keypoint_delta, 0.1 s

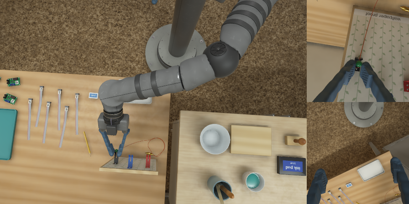R -65 591 413, 0 100 0, 93 0 -37, 124. L -150 807 -88, -5 62 -78, 100 0 -7, 10. Camera 1820, -1 99 12, 100 1 0

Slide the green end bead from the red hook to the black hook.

L499503487496500500505500500
